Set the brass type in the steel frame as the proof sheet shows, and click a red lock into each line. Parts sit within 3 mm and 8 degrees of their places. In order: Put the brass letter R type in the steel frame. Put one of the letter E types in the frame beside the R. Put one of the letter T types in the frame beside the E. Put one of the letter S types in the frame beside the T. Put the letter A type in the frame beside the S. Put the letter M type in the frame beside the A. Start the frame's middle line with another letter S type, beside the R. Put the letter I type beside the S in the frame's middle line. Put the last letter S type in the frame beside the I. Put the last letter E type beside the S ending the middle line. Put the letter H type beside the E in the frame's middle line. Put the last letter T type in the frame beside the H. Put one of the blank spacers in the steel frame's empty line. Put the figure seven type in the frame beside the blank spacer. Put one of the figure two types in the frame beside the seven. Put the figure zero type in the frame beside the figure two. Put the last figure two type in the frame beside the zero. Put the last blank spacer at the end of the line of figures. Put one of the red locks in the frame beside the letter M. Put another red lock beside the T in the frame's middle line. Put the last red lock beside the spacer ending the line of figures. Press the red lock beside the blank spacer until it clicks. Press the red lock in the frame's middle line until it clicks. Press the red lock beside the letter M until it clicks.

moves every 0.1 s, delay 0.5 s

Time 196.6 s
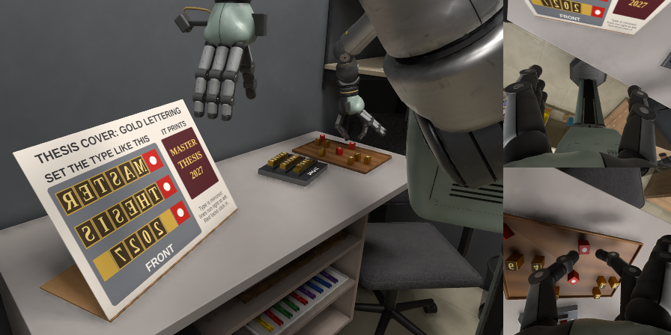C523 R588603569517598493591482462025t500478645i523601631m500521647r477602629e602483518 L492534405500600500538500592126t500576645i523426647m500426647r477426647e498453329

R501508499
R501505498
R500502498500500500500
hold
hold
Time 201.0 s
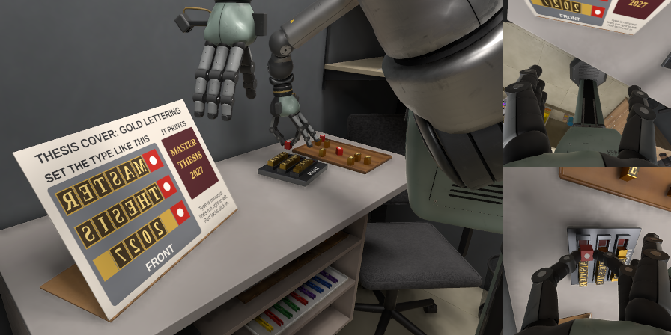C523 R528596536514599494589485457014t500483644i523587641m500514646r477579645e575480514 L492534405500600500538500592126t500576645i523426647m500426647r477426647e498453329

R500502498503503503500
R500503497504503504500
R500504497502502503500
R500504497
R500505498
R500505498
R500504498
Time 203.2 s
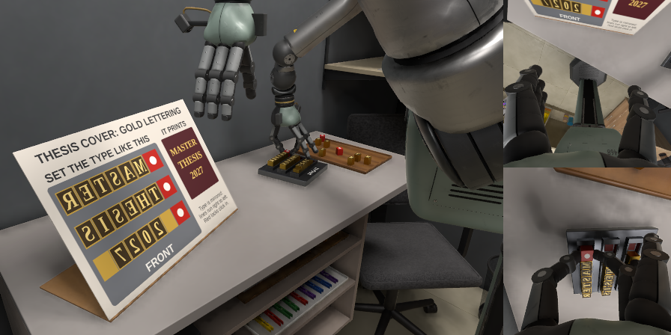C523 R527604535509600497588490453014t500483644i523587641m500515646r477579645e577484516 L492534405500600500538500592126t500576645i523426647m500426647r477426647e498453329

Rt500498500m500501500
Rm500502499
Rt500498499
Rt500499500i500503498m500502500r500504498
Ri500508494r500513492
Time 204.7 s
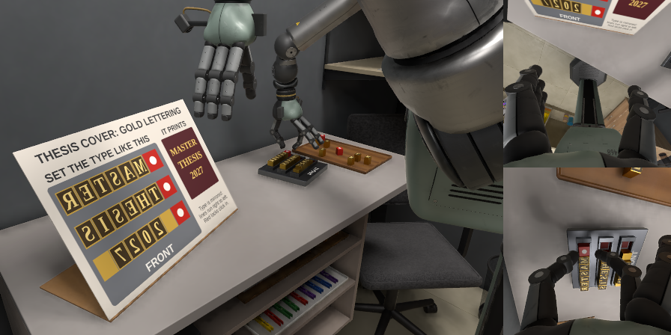C523 R530598537509600497590491457024t500478645i523602630m500520646r477600631e581481515 L492534405500600500538500592126t500576645i523426647m500426647r477426647e498453329

R540500516500483501500
R540501516500483501500
R540503516500484500500
R538506515500485500500
R532508512500487500500
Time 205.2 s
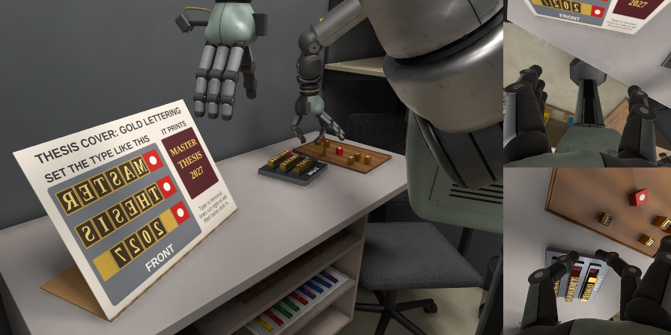C523 R551597545508600499598492484024t500478645i523602629m500520646r477602629e597478516 L492534405500600500538500592126t500576645i523426647m500426647r477426647e498453329

R524509509500490500500
R515506505500494500500
R507503502501497500500
R503500500
hold
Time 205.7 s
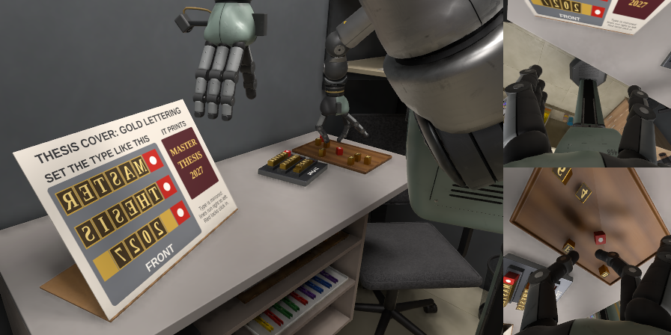C523 R571600554506600501599494513024t500478645i523602629m500520646r477602629e608477514 L492534405500600500538500592126t500576645i523426647m500426647r477426647e498454329

hold
hold
hold
R500502499500502500500
R499506498500504500500
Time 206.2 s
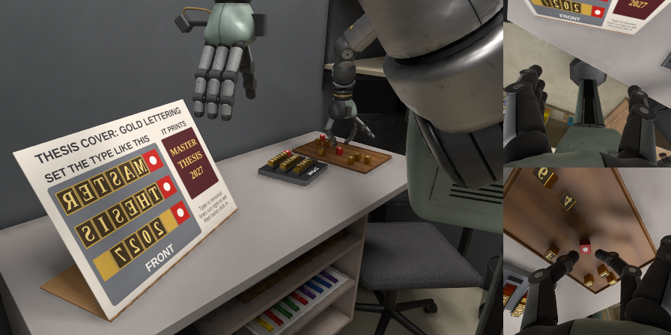C523 R575603556506600502598494519024t500478645i523602629m500520646r477602629e609477514 L492534405500600500538500592126t500576645i523426647m500426647r477426647e498454329

R499509498
R500510498500502500500
R501509498
R501505499
hold
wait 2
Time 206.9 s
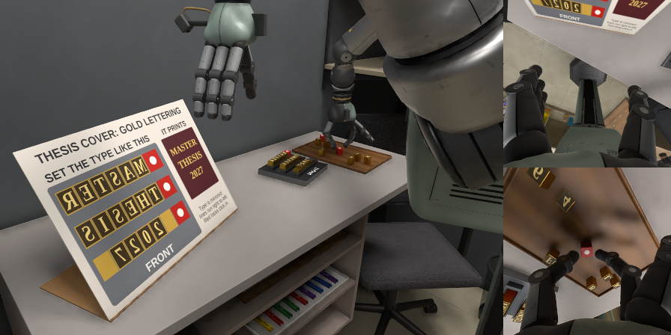C523 R574606555506600501599494515024t500478645i523602629m500520646r477602629e609481516 L492534405500600500538500592126t500576645i523426647m500426647r477426647e498453329

Rt500503500m500497500
Rt500504500m500496500
hold
Rt500504500m500496500
Rt500504500m500496500
Rt500501500m500497499
Rt500506498i500497503m500489496r500497503
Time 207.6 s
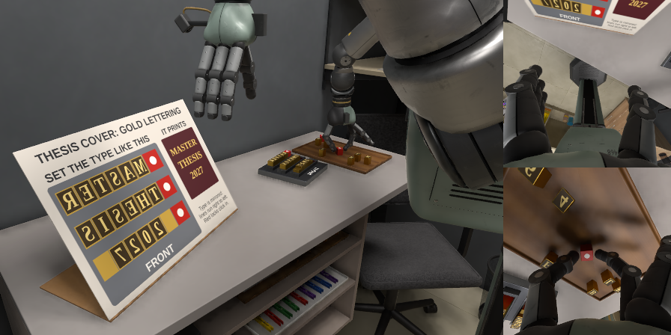C523 R574608555506600501599494515021t500480644i523602629m500518646r477602629e609482517 L492534405500600500538500592126t500576645i523426647m500426647r477426647e498453329

Rt500512495i500494505m500481491r500494505
R501495499t500514494i500494505m500479490
R501487499t500515494i500494505m500479491r500494505
R499479497i500494505r500494505
R497473496500502500500i500493505r500493505
R491474492500506500500r500493505
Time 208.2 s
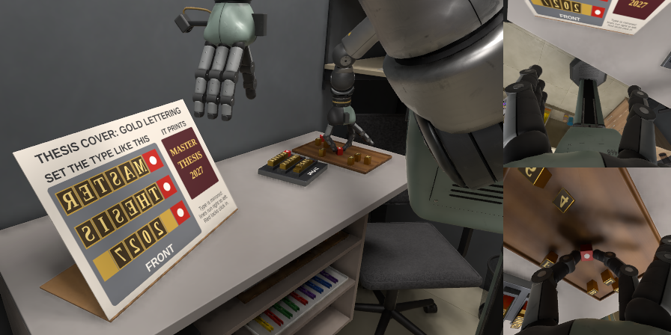C523 R574608555506600501599494515014t500482645i523600631m500515646r477600631e609482517 L492534405500600500538500592126t500576645i523426647m500426647r477426647e498453329

R482480487500510500500
R475487482500513500500i500496503r500496503
R471492480500516500500i500495503
R470495478500517500500i500496502r500499501
R470498477500517501500i500499500r500501499
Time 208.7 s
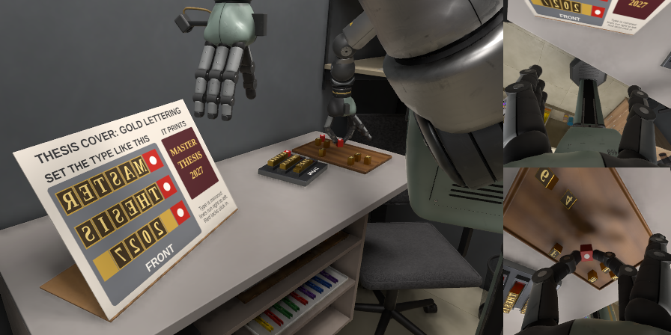C523 R572598554506600501599494510013t500483644i523590639m500514646r477590639e610475513 L492534405500600500538500592126t500576645i523426647m500426647r477426647e498453329

R469499477500517501500i500498501
R470500477500517500500i500496502
R471501478500517500500
R471502479500517501500
R475503482500514501500i500497501
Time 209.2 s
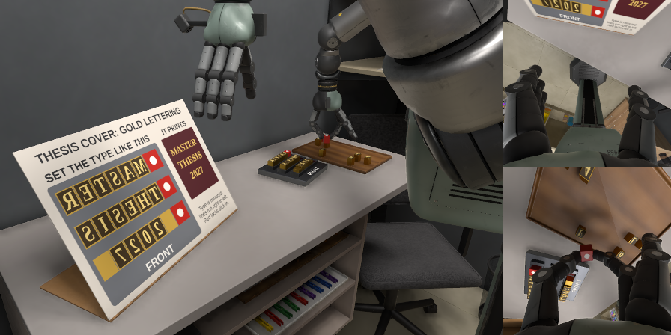C523 R557594544506600499598494481013t500483644i523585642m500514646r477587641e605476514 L492534405500600500538500592126t500576645i523426647m500426647r477426647e498453329

R481504486500511500500
R488503490500507500500
R494501494499503501500i500498501
R499499497499501501500
R501499499
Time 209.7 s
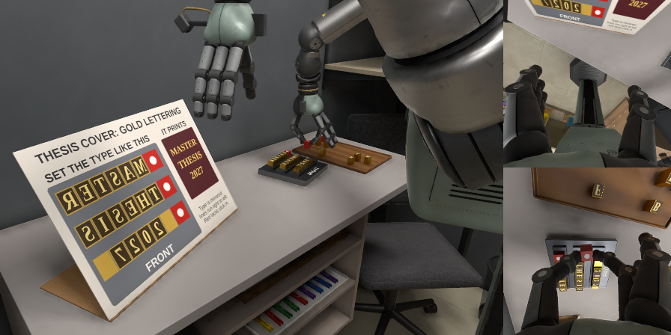C523 R541595533505600498588494453013t500483644i523581644m500514646r477584643e596479516 L492534405500600500538500592126t500576645i523426647m500426647r477426647e498453329

hold
hold
hold
hold
hold
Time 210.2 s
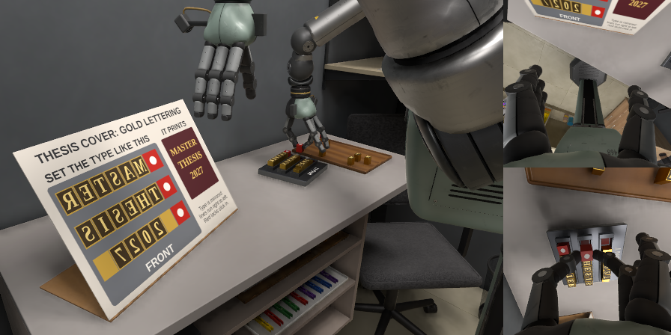C523 R537596530505600496584494447013t500483644i523578645m500514646r477584643e593480517 L492534405500600500538500592126t500576645i523426647m500426647r477426647e498453329

hold
R500500498501500500500
R500502498
R500503498501500501500
R500504498
R500505498
R500505498
R500504498
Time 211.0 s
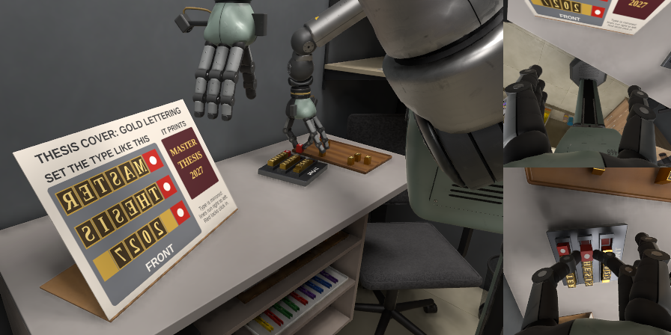C523 R537597530505600497585494447013t500483644i523578645m500514646r477584643e593480517 L492534405500600500538500592126t500576645i523426647m500426647r477426647e498453329

R500504498
R501504498
R501504498
R501504499
R501504499
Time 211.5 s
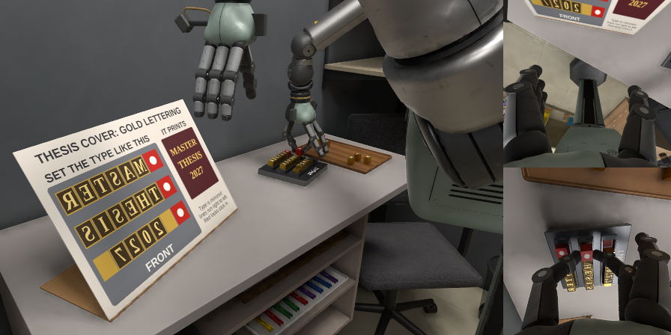C523 R537600530504600497585495447013t500483644i523578645m500514646r477584643e592482518 L492534405500600500538500592126t500576645i523426647m500426647r477426647e498453329

R501503499
R501502499
hold
hold
hold
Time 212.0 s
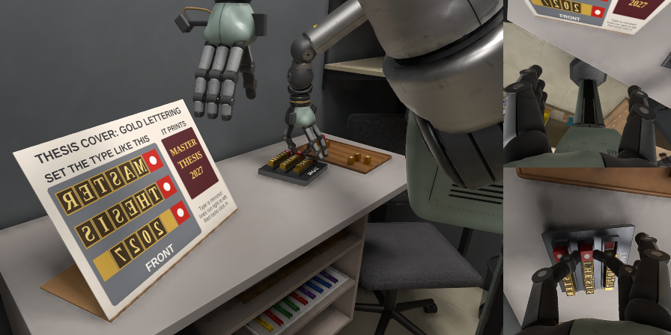C523 R537603530504600497585495447013t500483644i523578645m500514646r477584643e591483518 L492534405500600500538500592126t500576645i523426647m500426647r477426647e498453329

Rt500507497m500489496r500502499
Rt500501500m500499500r500501500
Rt500499500m500501500
Rt500499500
Rt500499500r500499500
Rt500499500i500502499m500501500r500501500
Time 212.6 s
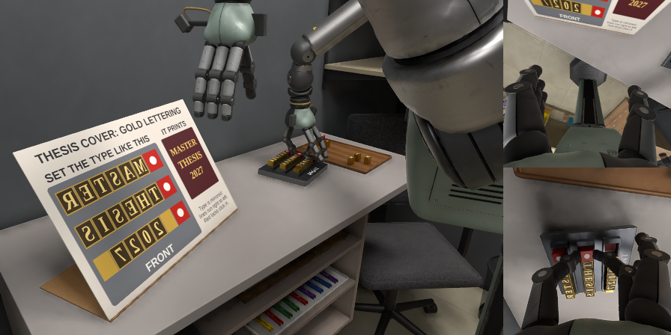C523 R537604530504600497585495447014t500483644i523578645m500515646r477584643e591484518 L492534405500600500538500592126t500576645i523426647m500426647r477426647e498453329

Rt500497500i500505498m500503500r500502499
Rr500501500
Ri500504498r500503498
Rt500499500i500511493r500509494
R500496499i500515490r500511492
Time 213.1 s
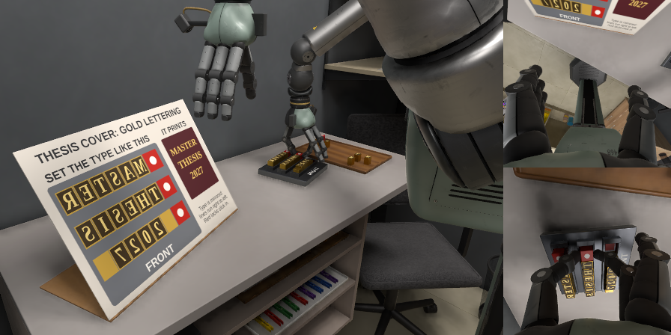C523 R537604530504600497585495447018t500481645i523578645m500517646r477584643e591484518 L492534405500600500538500592126t500576645i523426647m500426647r477426647e498453329

R500490499
R502485500500499500500i500510493r500508494
R503485503i500506495m500501500r500506495
R507487512500497500500i500505496r500505495
R512491525500495499500
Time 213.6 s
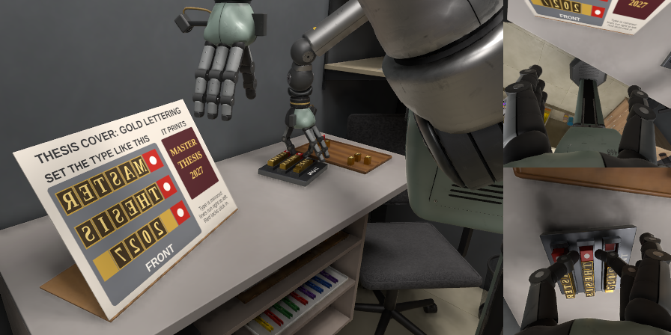C523 R537604530504600497585495447023t500479645i523587641m500519646r477590639e591484518 L492534405500600500538500592126t500576645i523426647m500426647r477426647e498453329

R517495534500494499500i500504496r500502498
R519498539501493500500i500502498
R521499542501492500500i500502498r500501499
R521498542500492500500i500503497
R521498542500492500500
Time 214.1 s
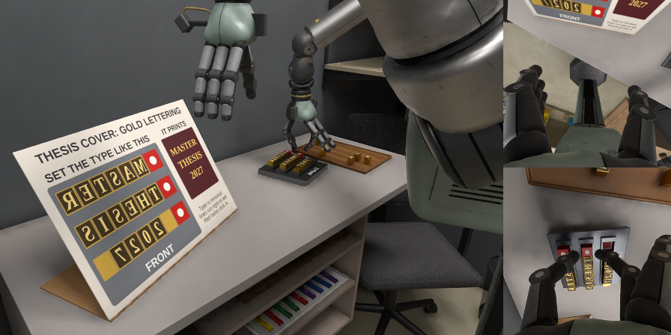C523 R539598534504600497586495450024t500479645i523600632m500520646r477600631e594481517 L492534405500600500538500592126t500576645i523426647m500426647r477426647e498453329

R521499542501491499500r500501500
R520499542501491499500
R520500542501492500500
R520503541500493500500
R520506539500493500500
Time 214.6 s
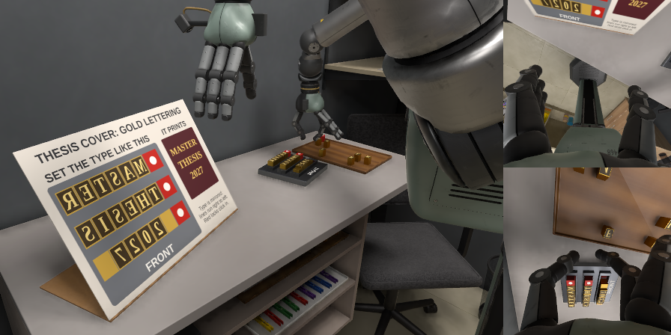C523 R549597556505600498593495462024t500479645i523600631m500520646r477602629e595482518 L492534405500600500538500592126t500576645i523426647m500426647r477426647e498453329

R518508534501493500500
R514509526501494500500
R509506516
R504503507501499500500
R501500502
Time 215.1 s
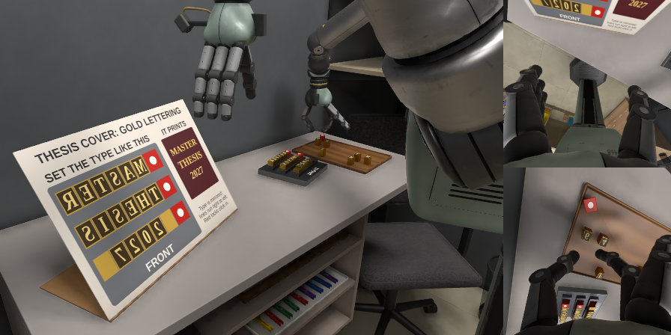C523 R560598580506600498597494477024t500479645i523600631m500520646r477603629e589489521 L492534405500600500538500592126t500576645i523426647m500426647r477426647e498453329

R501499499
hold
hold
hold
hold
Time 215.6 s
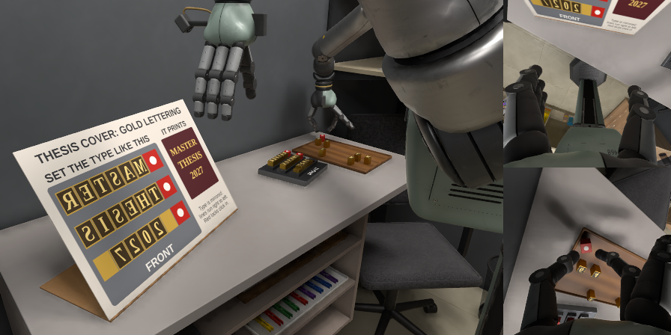C523 R565602591506600499599494484024t500479645i523600631m500520646r477603629e586495522 L492534405500600500538500592126t500576645i523426647m500426647r477426647e498453329

R501502499500498500500
R501506499500497500500
R501509498500497501500
R501509498
R502508498
R501505499
R500501499
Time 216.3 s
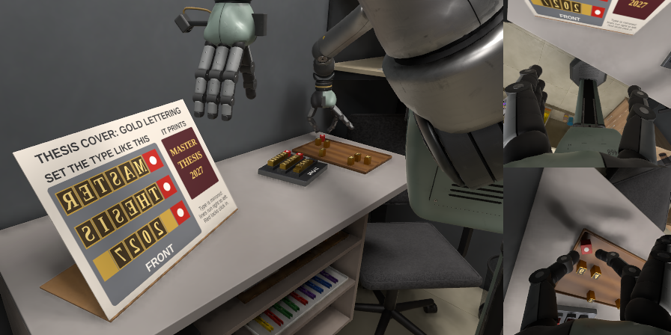C523 R565603591506600499599494486024t500479645i523600631m500520646r477603629e586496523 L492534405500600500538500592126t500576645i523426647m500426647r477426647e498453329

hold
hold
hold
Rt500501500i500502498m500499500
Rt500505500m500495500
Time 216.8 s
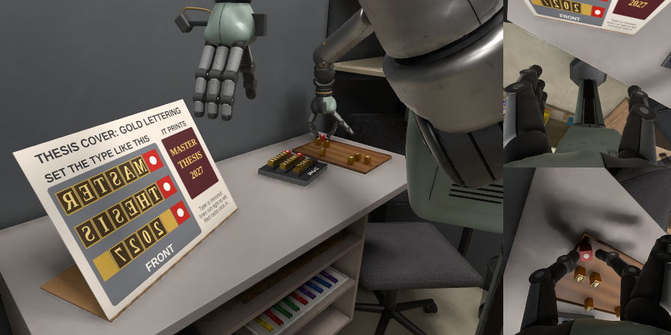C523 R565608591505600499599495488024t500479645i523600631m500520646r477603629e586499523 L492534405500600500538500592126t500576645i523426647m500426647r477426647e498453329

hold
Rt500505500m500495500
Rt500505500m500495500
Rt500504498i500502498m500492497r500499501
Rt500509496i500499501m500484493r500496503
Rt500514493i500496503m500477489r500493506
R501497498t500514494i500494505m500479490
R501490498t500514494i500493505m500479490r500494505
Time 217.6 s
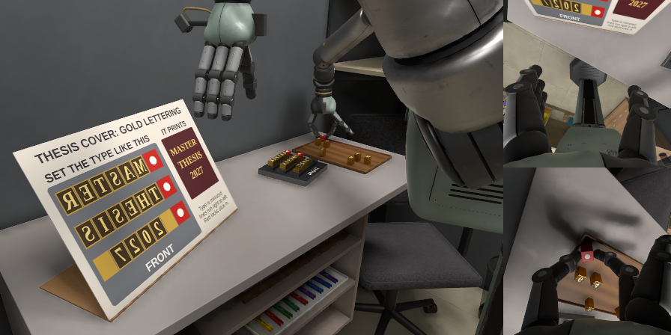C523 R565608591505600499599495488016t500483645i523600632m500517647r477603629e586498523 L492534405500600500538500592126t500576645i523426647m500426647r477426647e498453329

R500482498i500493505r500494505
R499476495r500493505
R498474489500502499500i500495503
R494477477500504499500
R490482465500506500500i500496502
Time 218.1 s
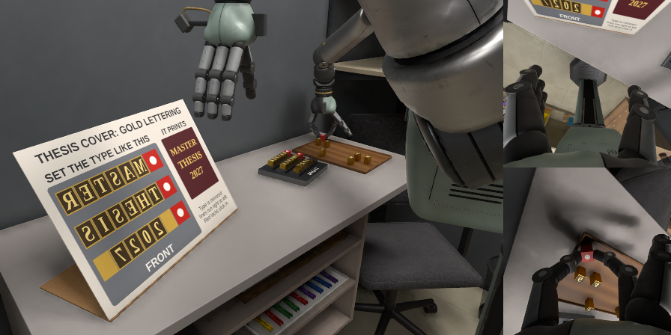C523 R565607591505600499599495488013t500484644i523594637m500515646r477596635e586497523 L492534405500600500538500592126t500576645i523426647m500426647r477426647e498453329

R489488457500508500500i500496502
R489493454500509500500i500496502
R488497452500509500500i500496502
R487498452499509500500i500496502
R486499451499509500500
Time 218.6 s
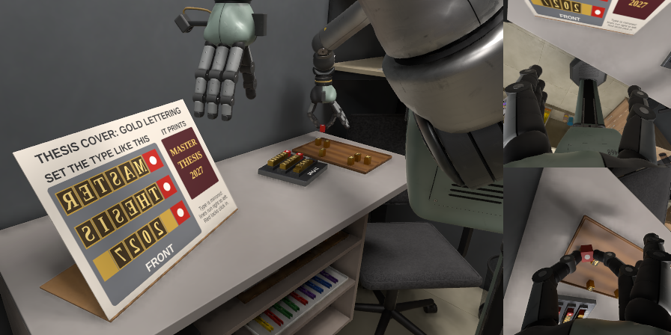C523 R563595582505600499598495482013t500484644i523586641m500515646r477586642e591486519 L492534405500600500538500592126t500576645i523426647m500426647r477426647e498453329

R487499452500509500500i500497501
R488499452500509500500
R488500452499509500500i500497501
R488502454499509500500
R489503457499508500500
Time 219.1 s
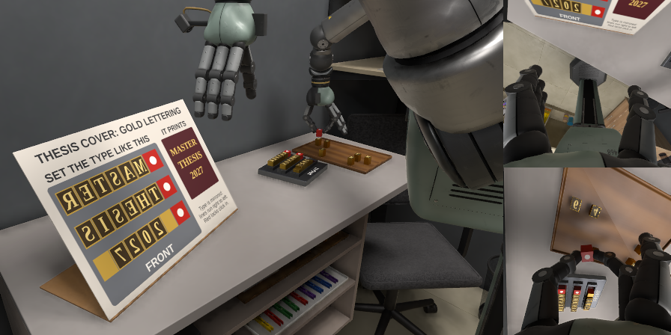C523 R555594557505600499594495466013t500484644i523581644m500515646r477586642e600478516 L492534405500600500538500592126t500576645i523426647m500426647r477426647e498453329

R491503465500506500500
R493503474500505500500
R497502484
R499501492
hold
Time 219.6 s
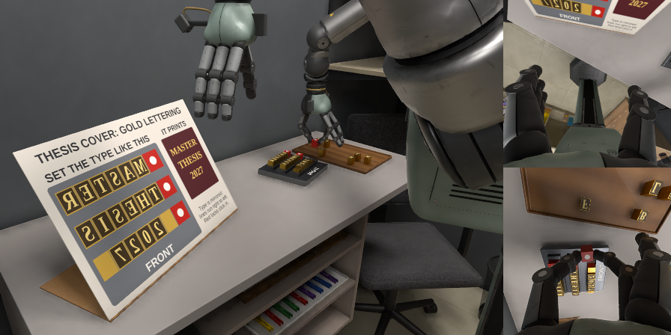C523 R548595532505600498587494451013t500484644i523578645m500515646r477586642e602478515 L492534405500600500538500592126t500576645i523426647m500426647r477426647e498453329

hold
hold
hold
hold
hold
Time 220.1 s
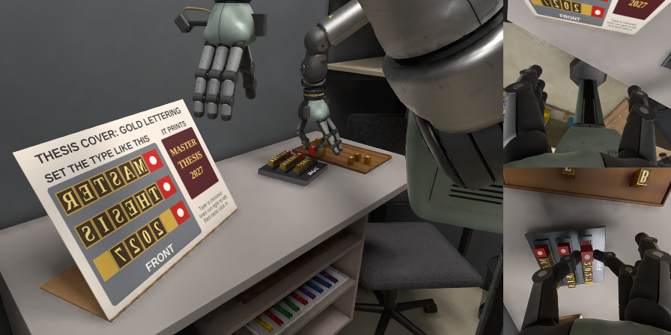C523 R546597525505600497585494447013t500484644i523577645m500515646r477586642e601478516 L492534405500600500538500592126t500576645i523426647m500426647r477426647e498453329

hold
R500500499
R500502499
R500504498
R500505498
R500505498
R500504498
R500504498
R500505498
R501505498
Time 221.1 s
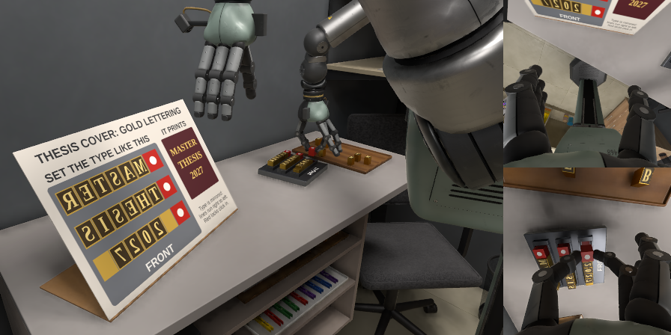C523 R546598525505600497585494447013t500484644i523577645m500515646r477586642e600479516 L492534405500600500538500592126t500576645i523426647m500426647r477426647e498453329

R501504498
R501504498
R501504499
R501503500
R501502499
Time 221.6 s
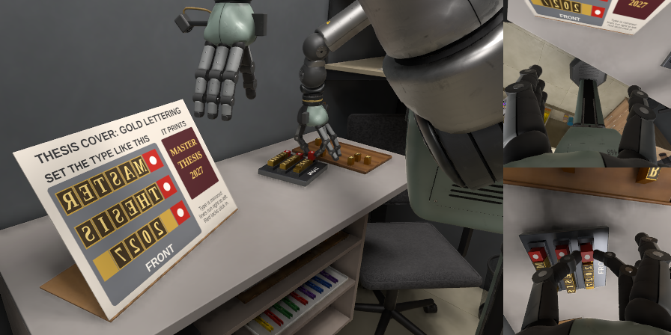C523 R546601524505600497585494447013t500484644i523577645m500515646r477586642e599481517 L492534405500600500538500592126t500576645i523426647m500426647r477426647e498453329

R501501499
hold
hold
Rm500480492
Rt500507498m500490497r500501499
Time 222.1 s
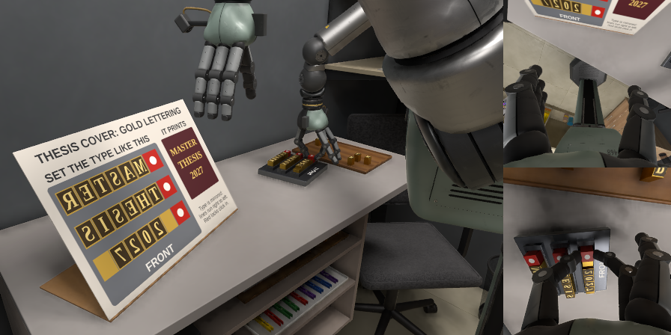C523 R546604524505600497585494447013t500484644i523577645m500515646r477586642e598483518 L492534405500600500538500592126t500576645i523426647m500426647r477426647e498453329

Rt500499500m500499500r500501500
Rm500500499
Rt500499500m500500499
Rt500499500m500501500
Rt500499500i500502499m500501500
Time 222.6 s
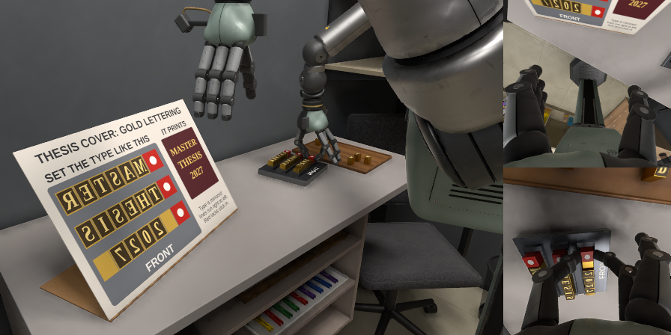C523 R546604524505600497585494447014t500484644i523577645m500515646r477586642e598483518 L492534405500600500538500592126t500576645i523426647m500426647r477426647e498453329

Rt500498500m500502500r500499501
hold
Ri500502499r500501499
Rt500499500i500511494m500501500r500509494
R500495498t500499500i500517490m500501500r500510493
R500489498t500499500i500516490r500509494
R501483499502500503500t500499500i500513491m500501500r500510492
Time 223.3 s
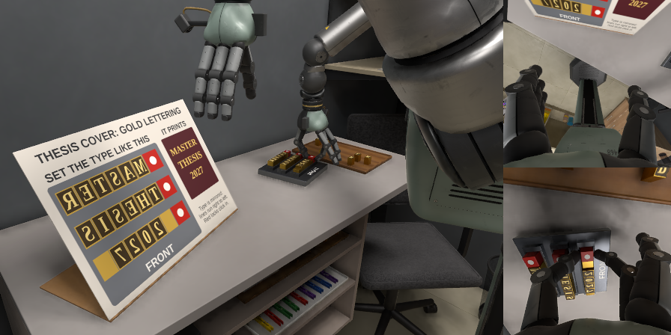C523 R546604524505600497585494447020t500480645i523579644m500518646r477587642e598483518 L492534405500600500538500592126t500576645i523426647m500426647r477426647e498453329

R501481499504500506500t500499500i500508494r500508493
R502483498505500509500i500506496r500505495
R502486497507500511500r500504496
R502491497508500512500
R502496498508500513500i500501499
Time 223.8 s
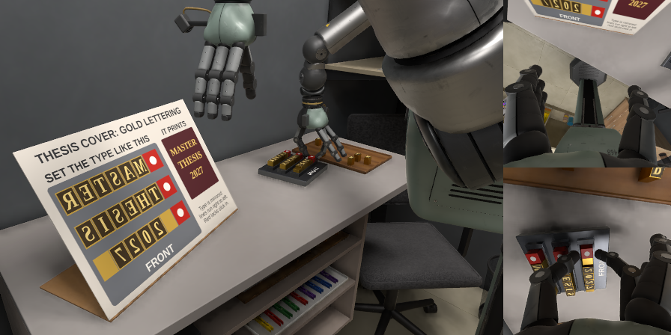C523 R546600524504600498585496447023t500479645i523596634m500519646r477595635e601481517 L492534405500600500538500592126t500576645i523426647m500426647r477426647e498453329

R501499498507500512500
R501499497506500510500
R501499498504500506500
hold
hold
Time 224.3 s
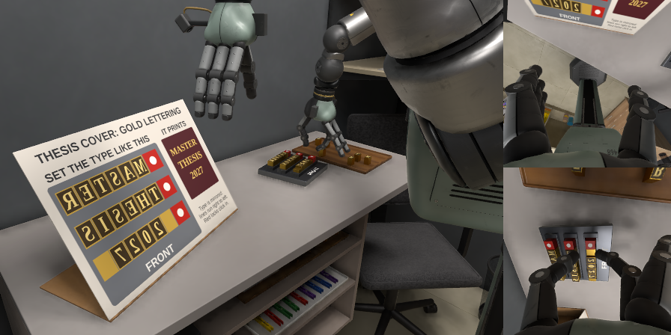C523 R546595524483598511583520448024t500478645i523601631m500520646r477602630e619481514 L492534405500600500538500592126t500576645i523426647m500426647r477426647e498453329

hold
Rt500504501i500497503m500500501r500495504
Rt500518502i500479514m500498504r500476517
Rt500539497i500444526m500496508r500439527
Rt500554486i500425522m500490508r500426523
